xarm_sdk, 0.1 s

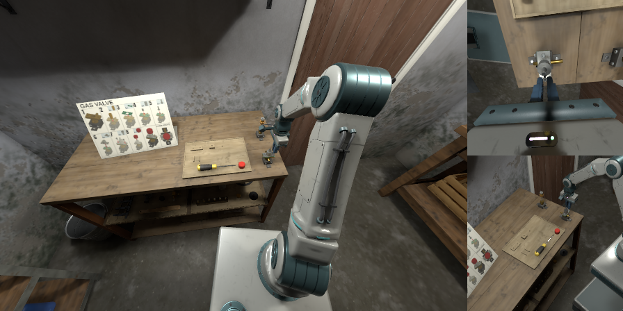R 554 -20 94, 0 -1 -100, 98 19 0, 8. Camera 0 156 691, 64 4 -77, 7 -100 0
arm.set_servo_cartesian([554.2, -19.6, 94.2, -180.0, 0.3, 101.1])
arm.set_gripper_position(59)

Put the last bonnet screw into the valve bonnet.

arm.set_servo_cartesian([554.8, -18.9, 88.0, -180.0, 0.3, 101.1])
arm.set_gripper_position(0)
